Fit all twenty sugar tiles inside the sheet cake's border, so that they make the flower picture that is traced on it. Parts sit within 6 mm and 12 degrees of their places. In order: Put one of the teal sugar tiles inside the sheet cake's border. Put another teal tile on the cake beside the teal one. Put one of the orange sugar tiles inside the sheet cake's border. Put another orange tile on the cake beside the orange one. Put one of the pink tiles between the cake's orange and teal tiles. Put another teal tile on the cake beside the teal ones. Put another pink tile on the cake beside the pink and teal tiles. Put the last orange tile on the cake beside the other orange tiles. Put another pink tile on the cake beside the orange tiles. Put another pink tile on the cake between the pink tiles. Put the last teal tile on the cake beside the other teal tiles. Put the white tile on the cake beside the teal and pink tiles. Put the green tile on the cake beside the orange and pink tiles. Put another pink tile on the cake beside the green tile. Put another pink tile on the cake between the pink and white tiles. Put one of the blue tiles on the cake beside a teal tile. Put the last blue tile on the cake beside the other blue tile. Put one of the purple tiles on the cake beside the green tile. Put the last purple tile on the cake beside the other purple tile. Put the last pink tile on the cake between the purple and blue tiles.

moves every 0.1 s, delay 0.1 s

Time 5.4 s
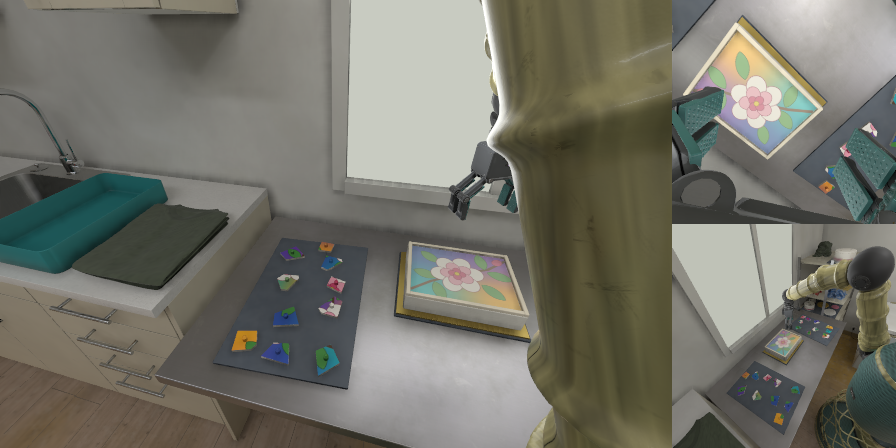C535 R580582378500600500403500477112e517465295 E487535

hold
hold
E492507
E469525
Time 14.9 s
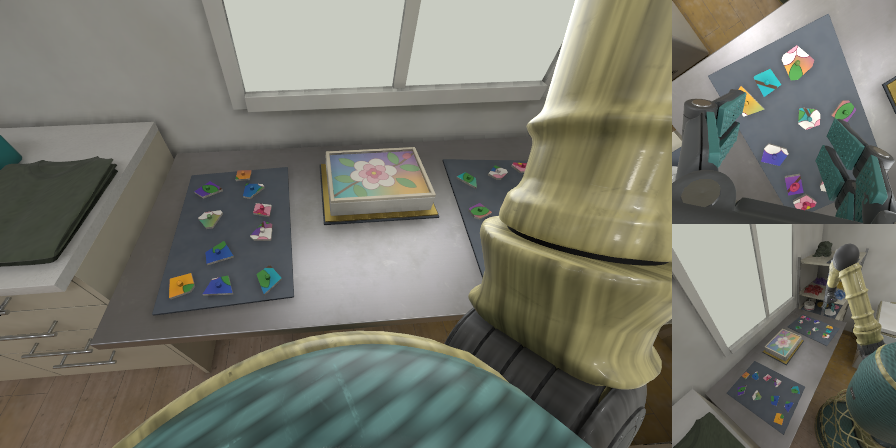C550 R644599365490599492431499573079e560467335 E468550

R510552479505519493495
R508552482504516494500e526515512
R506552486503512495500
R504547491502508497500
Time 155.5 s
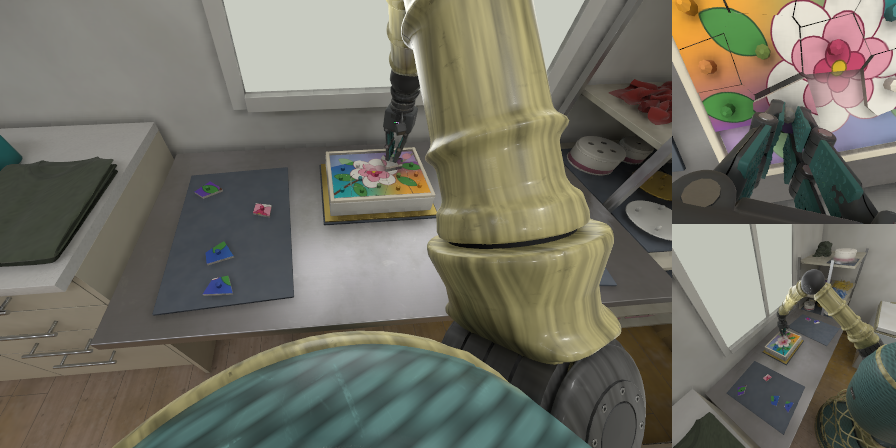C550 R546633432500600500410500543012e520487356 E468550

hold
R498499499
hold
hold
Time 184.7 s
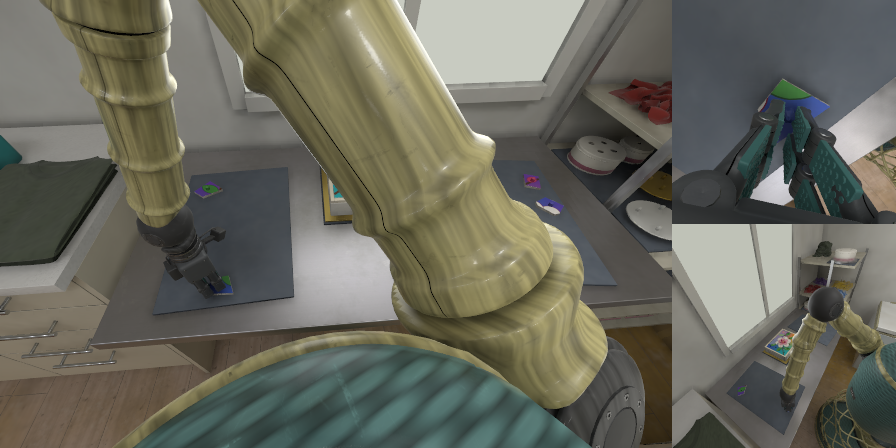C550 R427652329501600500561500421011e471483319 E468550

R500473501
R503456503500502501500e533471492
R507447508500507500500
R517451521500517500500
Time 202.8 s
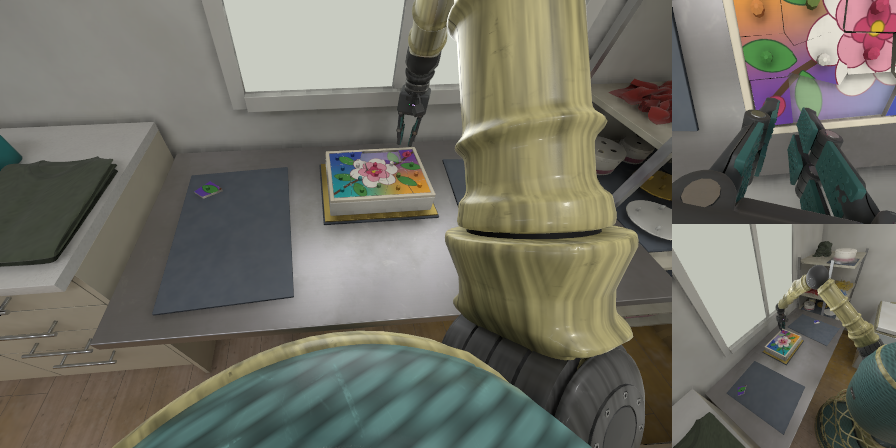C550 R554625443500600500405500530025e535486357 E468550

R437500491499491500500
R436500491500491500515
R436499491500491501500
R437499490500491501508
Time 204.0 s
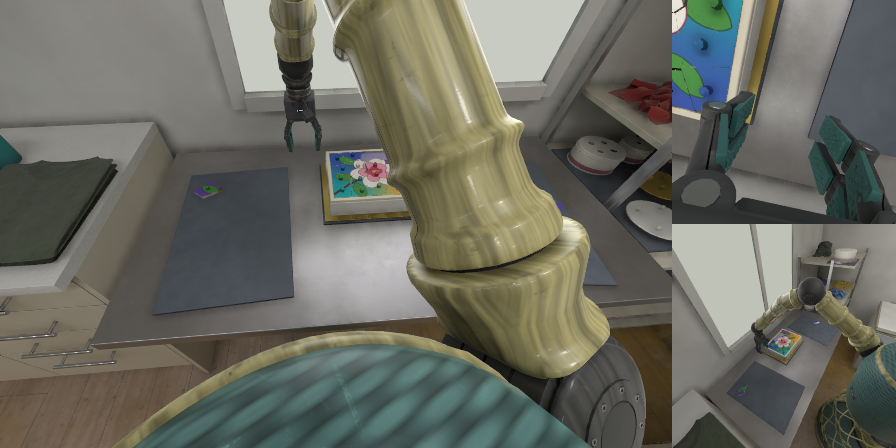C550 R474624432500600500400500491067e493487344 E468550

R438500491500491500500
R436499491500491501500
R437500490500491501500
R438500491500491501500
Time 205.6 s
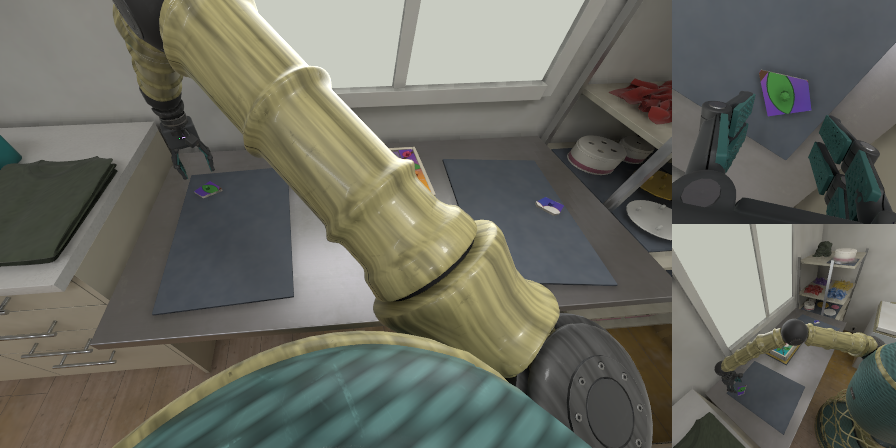C550 R395637421500600500412500452067e459517342 E468550

hold
hold
R501500500
R501500500
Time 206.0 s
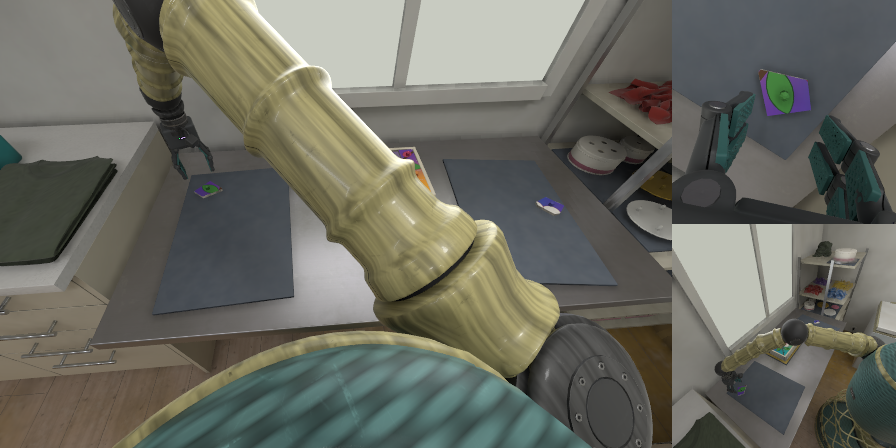C550 R395637421500600500412499452067e459517342 E468550

hold
hold
hold
R502508499500500500463
R503517499
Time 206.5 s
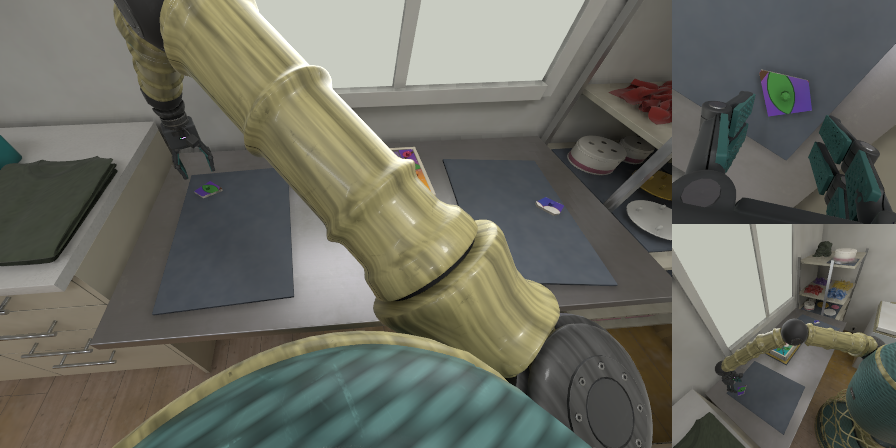C550 R395637421500600500412499452067e459517342 E468550

R503526499
R502528499
R501524499
R500517499
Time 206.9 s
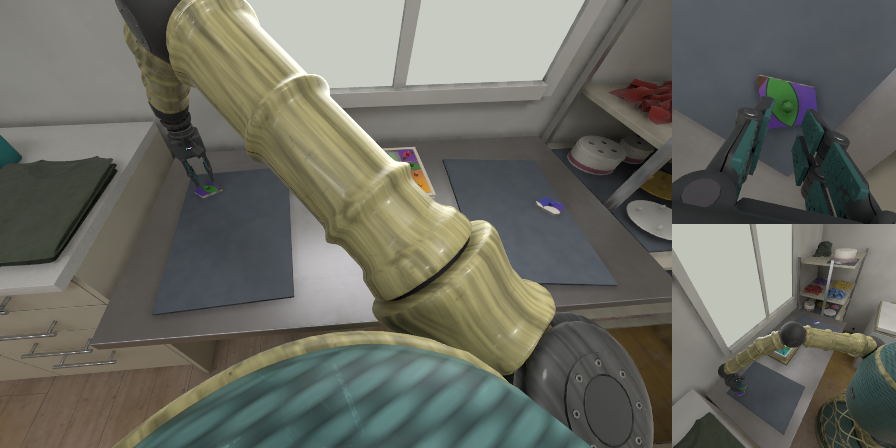C550 R396647421500600500412499452030e458522344 E468550

R500508500
hold
hold
R500500499500500500479
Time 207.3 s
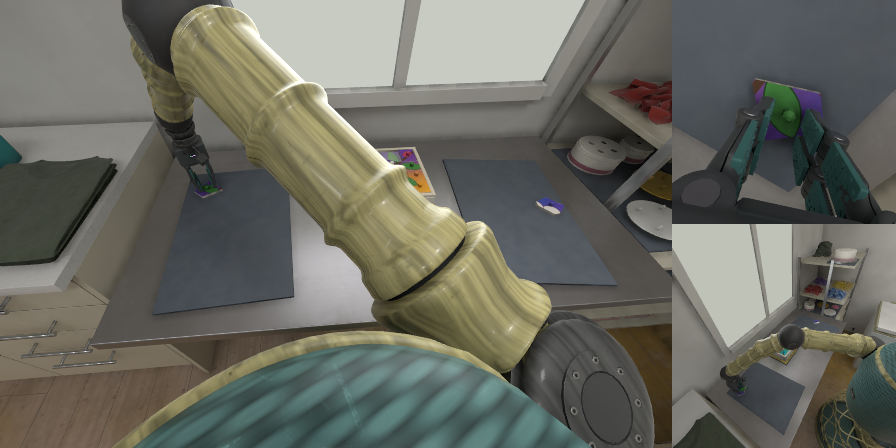C550 R396652421500600500412499452030e458525345 E468550

hold
hold
R500499500
hold
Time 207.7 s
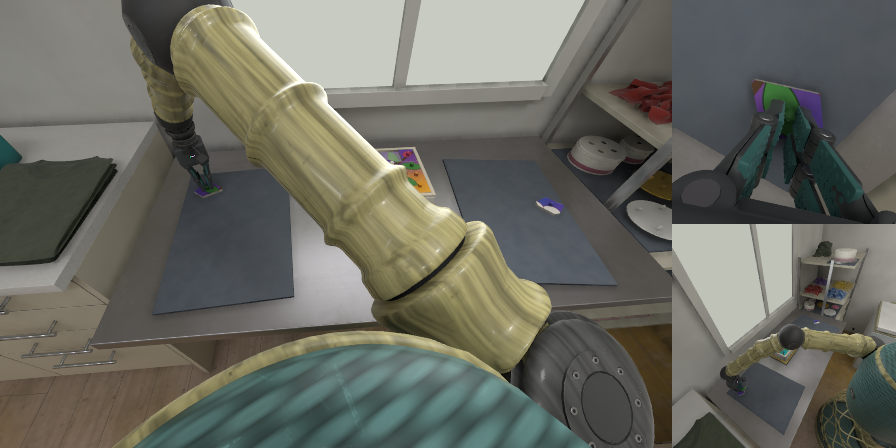C550 R396652421500600500412499452012e458525345 E468550

hold
R500500500500500500497
hold
hold
hold
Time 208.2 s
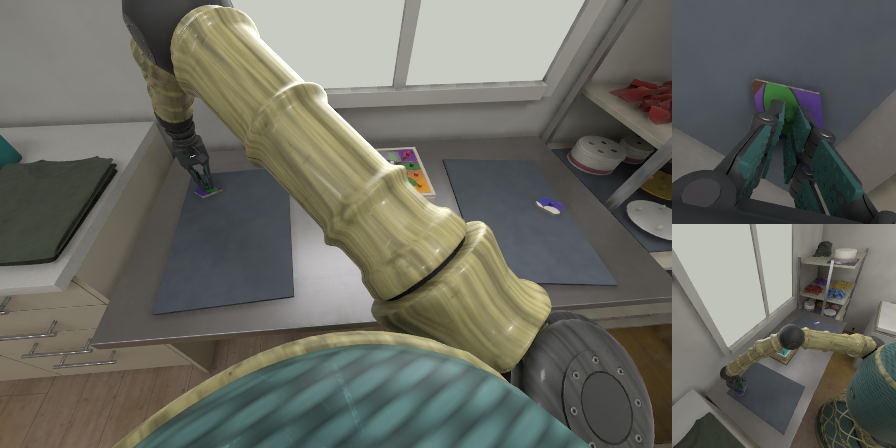C550 R396652421500600500412499452012e458525345 E468550

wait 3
R499499499
hold
R499499499
hold
hold
R500487500
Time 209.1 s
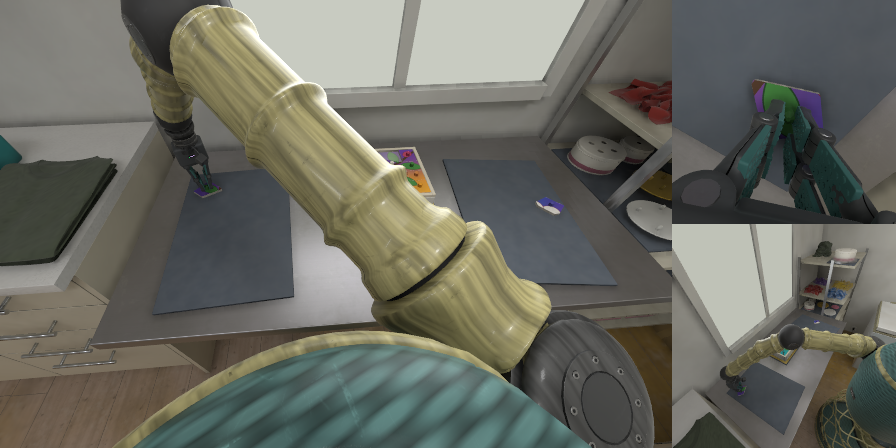C550 R396652421500600500412499452011e458525345 E468550

R501473500
R504457500
R509449501500502500500
R523450504500504500500
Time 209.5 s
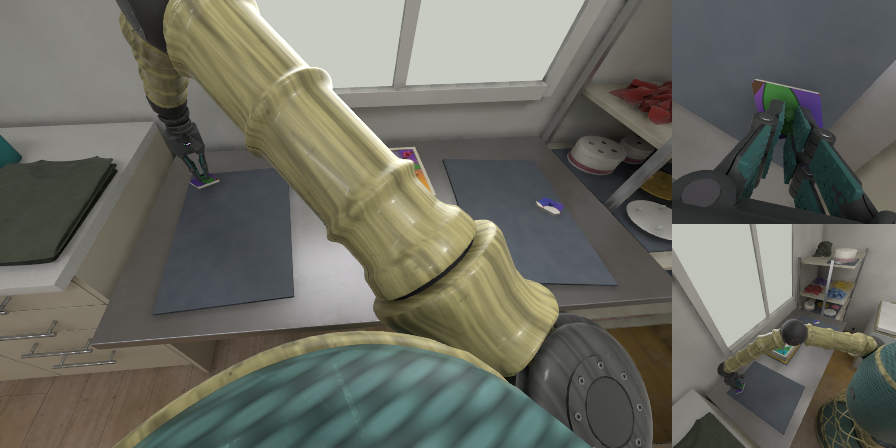C550 R397639421499600500412499453011e459518343 E468550

R539461507500506500500
R553477509499509500500
R558490509499510499500
R560498509500510499500
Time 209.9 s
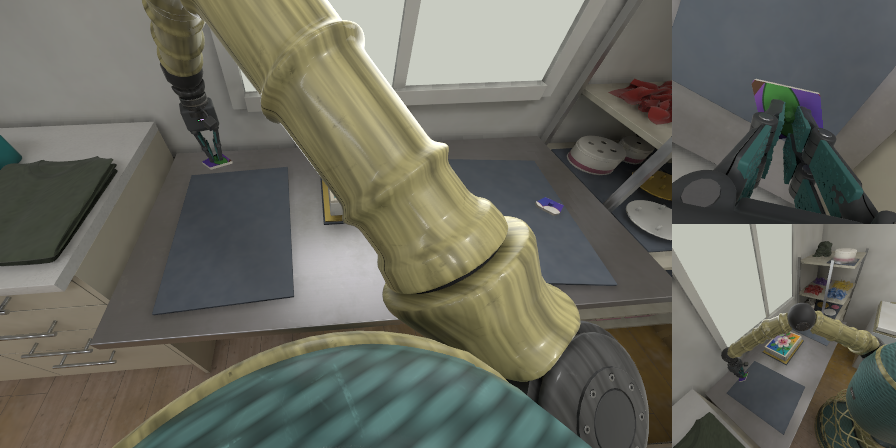C550 R415625424499600500407499462011e469503340 E468550

R561500509500510499500
R562500510500510500500
R562499511500510500500e525485506
R562500510499510499500
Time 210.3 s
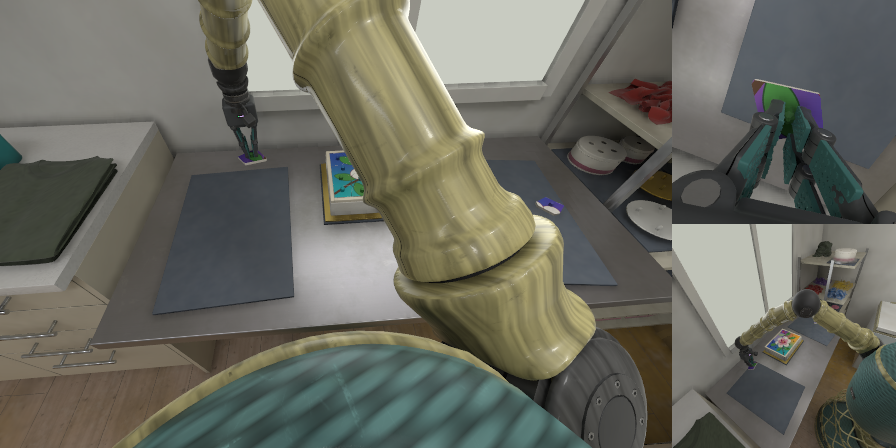C550 R438625427499600500403499475011e481494342 E468550

R561499509500510499500
R561499509500510499500
R561499509500510499500
R561500509500510499500
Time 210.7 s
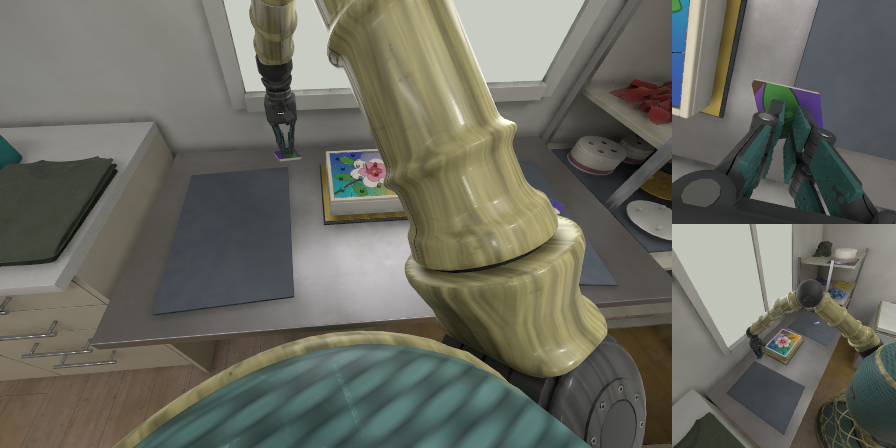C550 R467625432499600500400499491011e493489345 E468550

R561500509500510500500
R561499510500509500500
R561499509500509499500
R561500509500510499500
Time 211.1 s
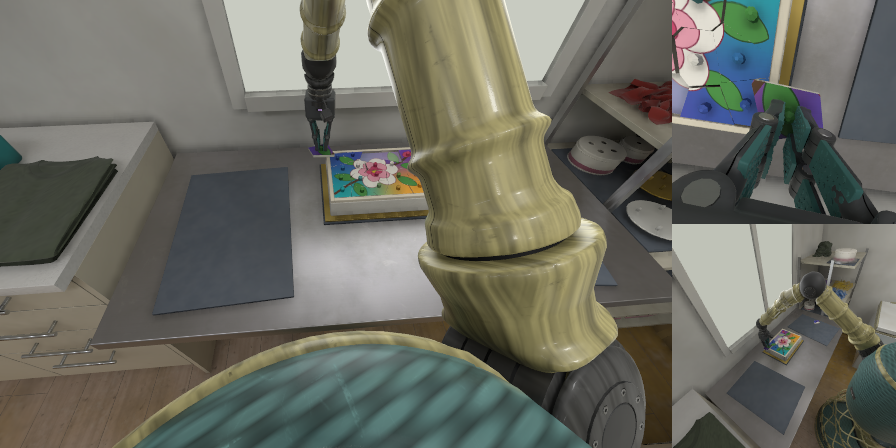C550 R494625436499600500400499505011e506485349 E468550

R561500509500510499500
R561499510500510499500
R560499510500510500500
R560499509500510500500
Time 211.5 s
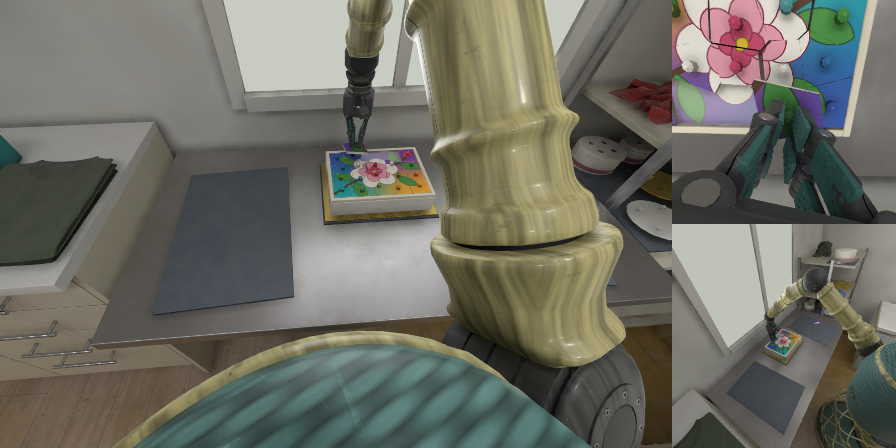C550 R520625440499600500402499520011e519484353 E468550

R559500508500510499500
R551505507500508499500
R540511506500506499500
R523517503500504499500
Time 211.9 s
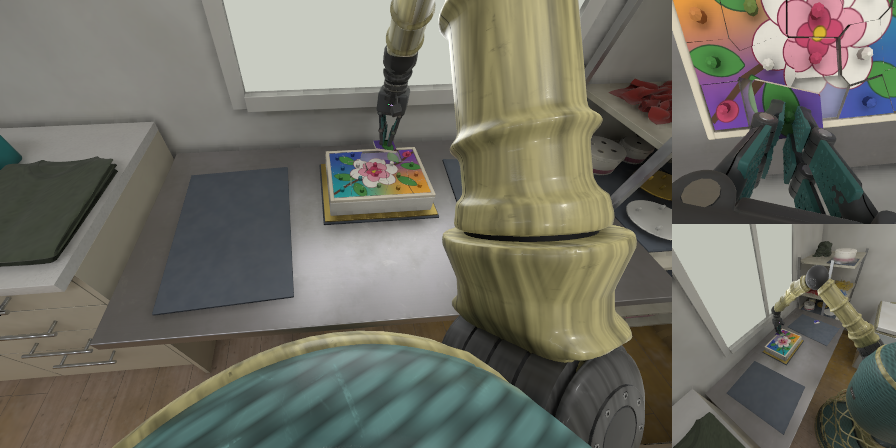C550 R543626443499600500406499533011e532485357 E468550

R508519501
R500512500
R499504499
hold
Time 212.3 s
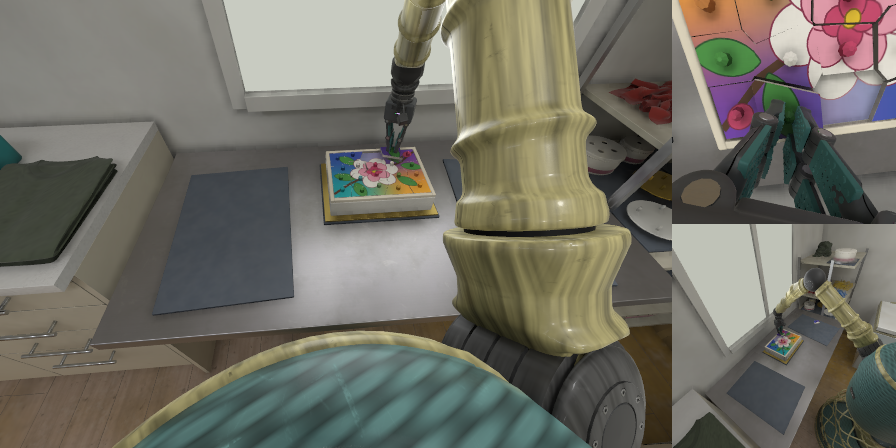C550 R548633444500600499407500536011e535490361 E468550

hold
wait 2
R498499500
hold
R498499500
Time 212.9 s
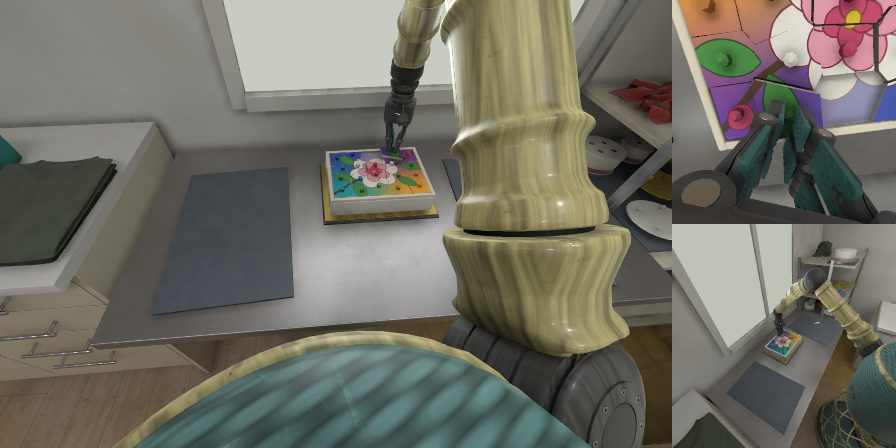C550 R547633444500600500406500535011e535490361 E468550

hold
R500499500
hold
R501500500
R501501500
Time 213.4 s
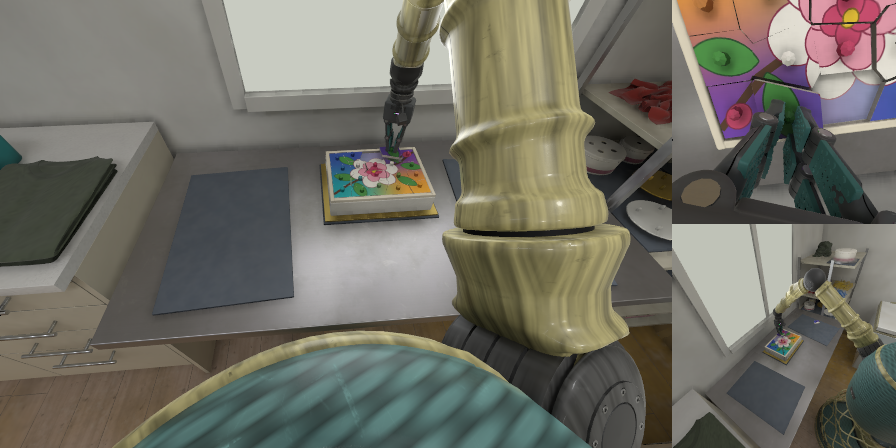C550 R547633444500600500406500535011e535490361 E468550

R501503499
R501506499
R501507500
R501504500
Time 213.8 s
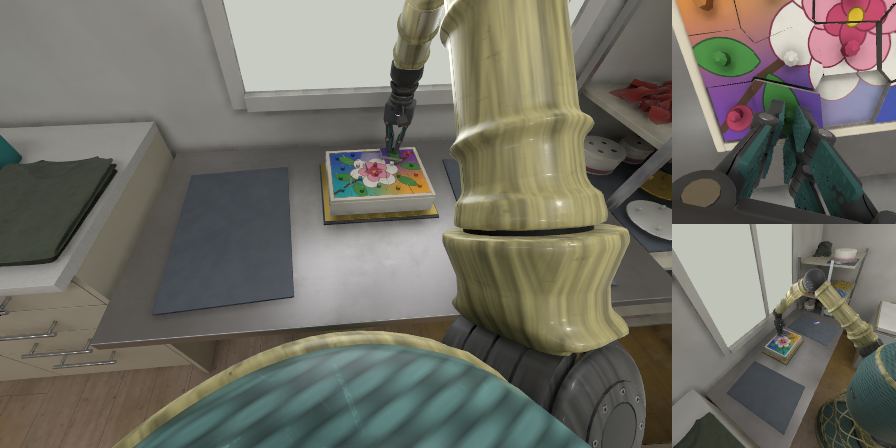C550 R548634444500600500406500535011e535491362 E468550

R501502500
R500502500
hold
hold
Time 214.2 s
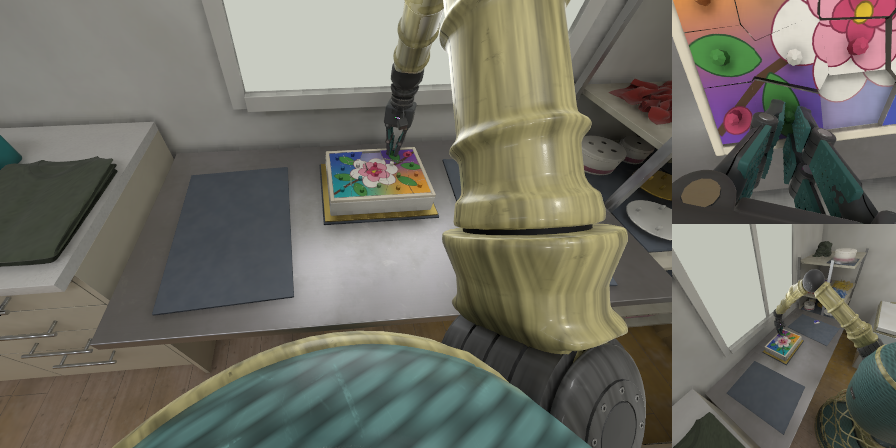C550 R548636444500600500406500535011e536492363 E468550

R500500499
Re497500500
hold
hold
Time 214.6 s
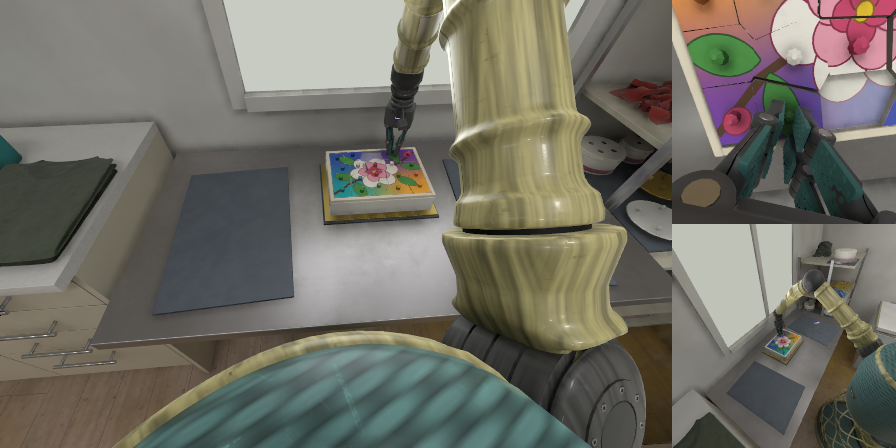C550 R548637444500600500406500535011e535492363 E468550

hold
R500500499500500500510
hold
R499499500
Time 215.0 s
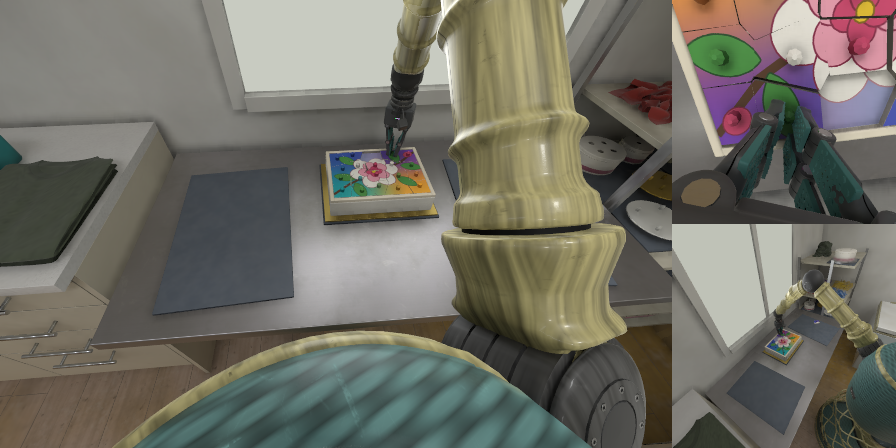C550 R548637444500600500406500535015e535492363 E468550

R499499500
R499493500
R500481499
R508472497
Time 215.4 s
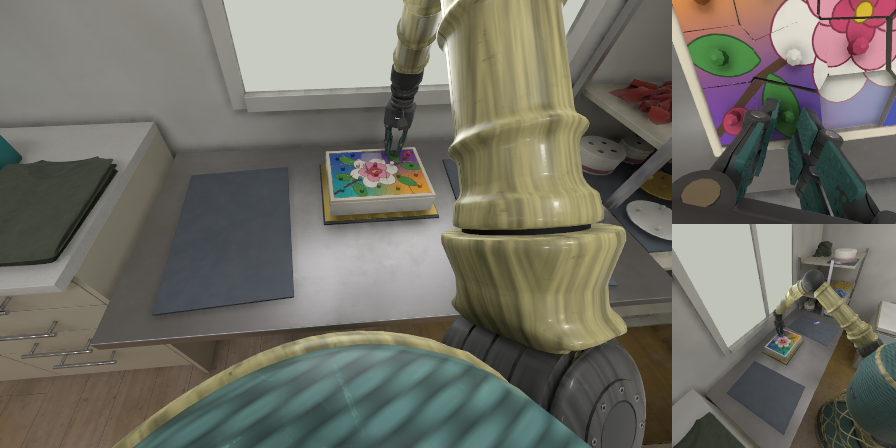C550 R548636444500600500406500535022e535492362 E468550

R521471492501502500500
R537480486500504500513
R551491482500504500500
R558498481500504500526
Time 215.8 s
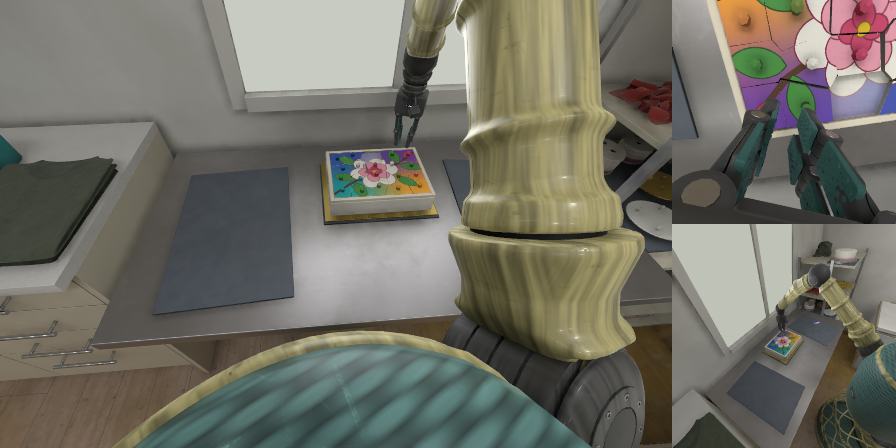C550 R557625441500600500407500538022e540484357 E468550

R559500479499505500500
R559499479499505500515
R560499479500505499500
R562499479500506499507
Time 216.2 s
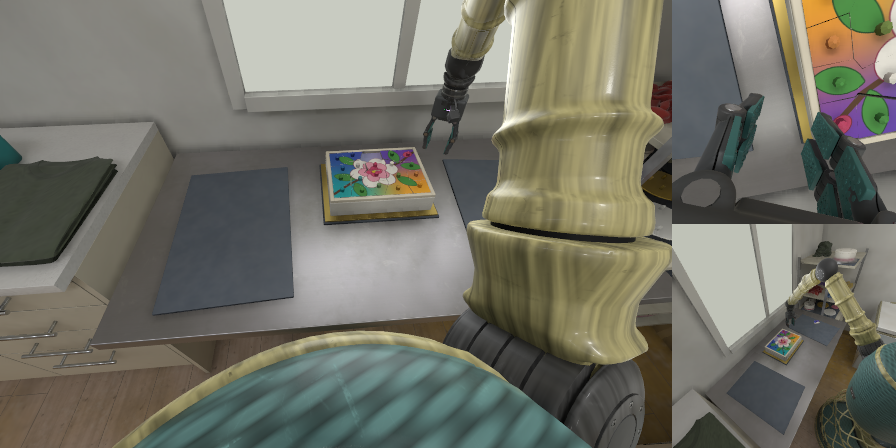C550 R581625432499600500410499544060e555481353 E468550

R561499479500506499500
R560499479500505499500
R560499478500505499500
R560499478500505500500
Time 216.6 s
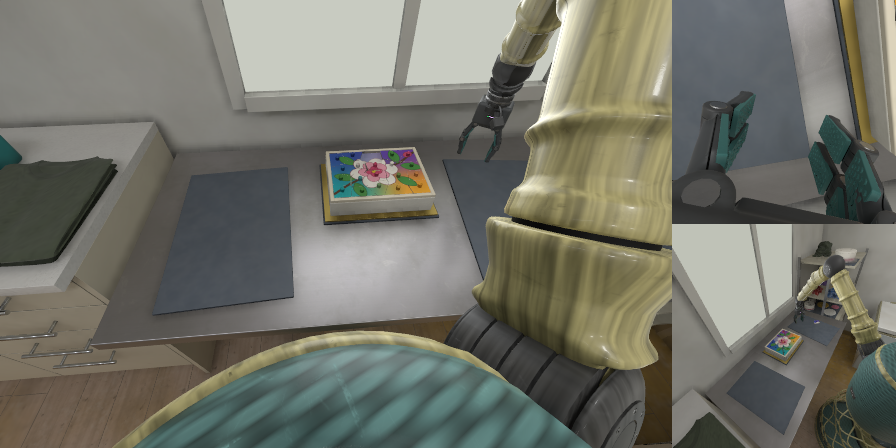C550 R607625424499600500414499551067e571480349 E468550

R560499479500505500500
R559499479500505499500
R559499479499505499500
R559499479500505499500
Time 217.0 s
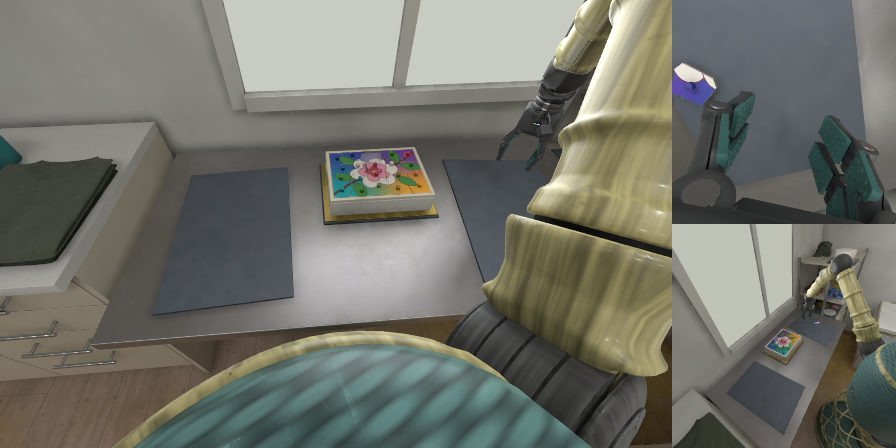C550 R633625414499600500418499557067e586482345 E468550

R559499479500505499500
R554504481500505499500e520512501
R544513484500504499500e513517510
R531520489500503499500
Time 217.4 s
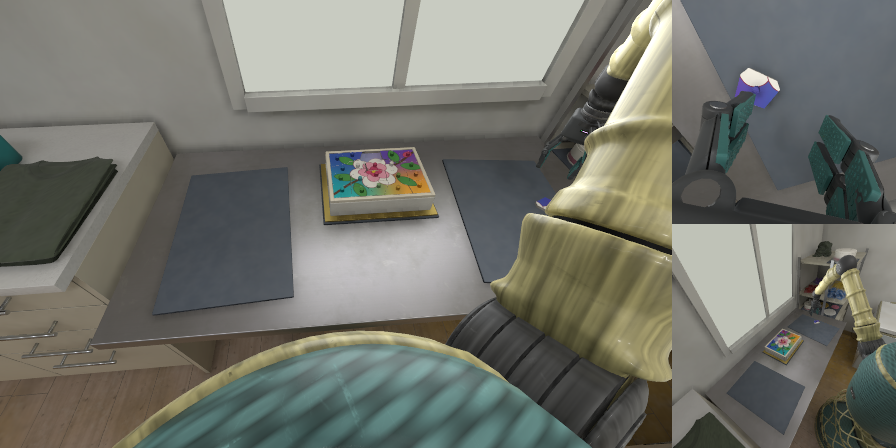C550 R658626406499600500423499563067e598486342 E468550

R517524493
R507522496
R500517498
R497510498
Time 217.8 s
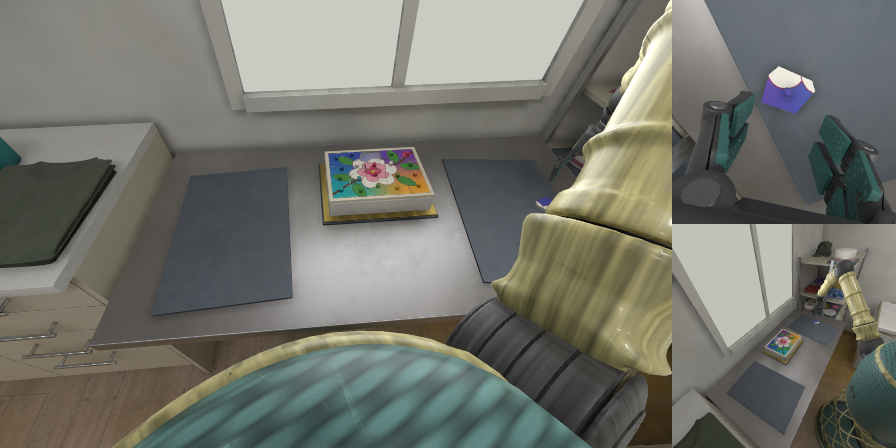C550 R667635402499600500424499566067e603493344 E468550

hold
hold
hold
hold
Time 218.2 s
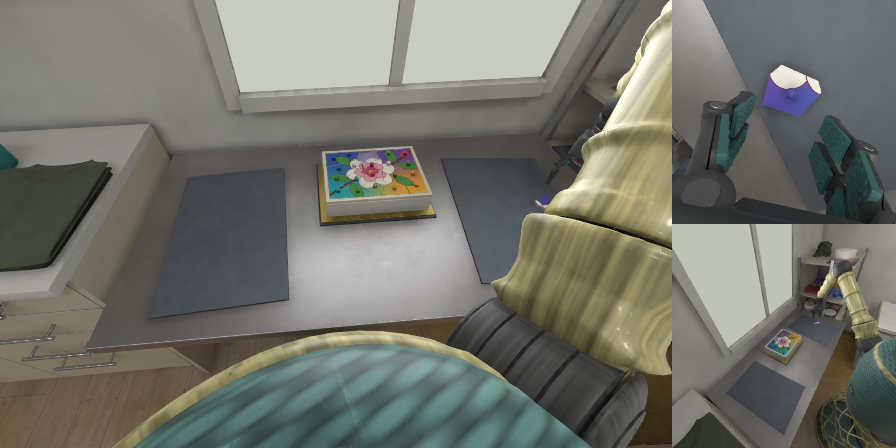C550 R664640400499600500424499566067e598492341 E468550

R494496499
R495499499500500500463
R496508498
R498518496
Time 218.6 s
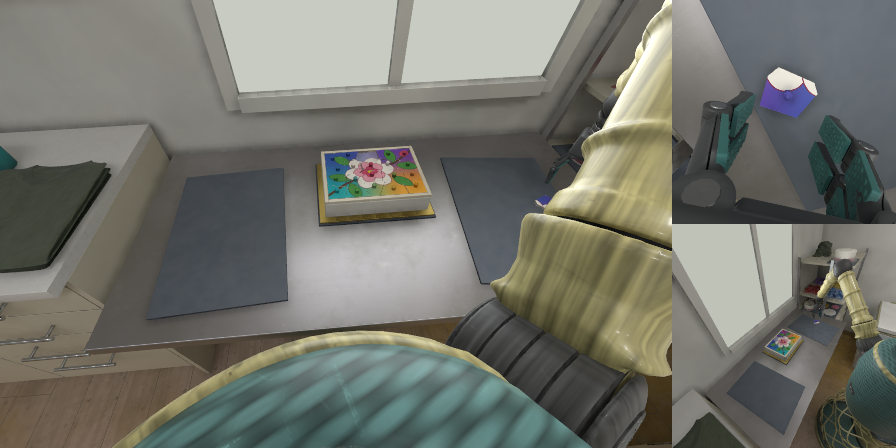C550 R662639399499600500424499566066e595490340 E468550

R499526497
R501529499
R502525500
R502518501500500500500
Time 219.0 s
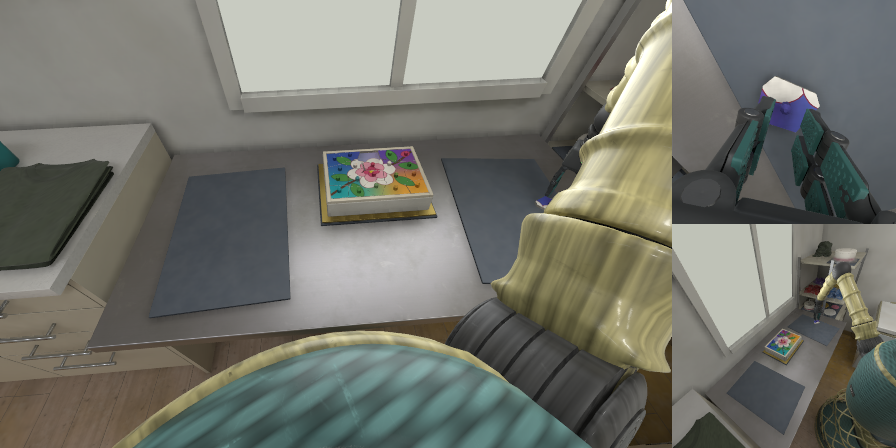C550 R663647399499600500425500566030e603496345 E468550

R501510501
R501505500
hold
R500500499500500500479
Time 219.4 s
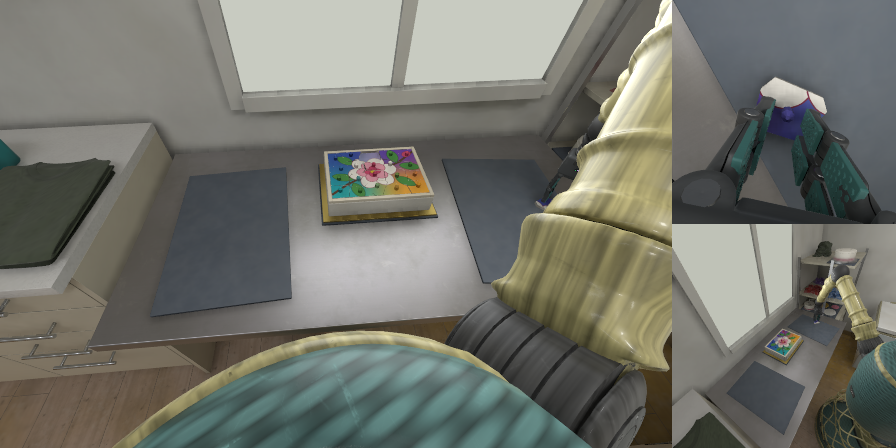C550 R665652400499600500425500566030e606500347 E468550

hold
hold
hold
hold
